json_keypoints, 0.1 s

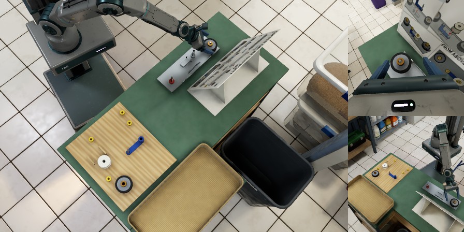R 448 595 94, 25 66 -71, 93 -36 -1, 94. Base. Camera 1082 -72 1486, -27 21 -94, 53 84 4
{"arm": {"points": [417.4, 515.9, 179.3, 394.7, 615.3, 94.2, 500.7, 573.8, 93.6]}, "base": [0.0, 0.0, 0.000]}

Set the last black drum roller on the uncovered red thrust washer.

{"arm": {"points": [433.2, 466.7, 184.6, 418.3, 567.4, 99.3, 520.8, 517.8, 98.8]}}
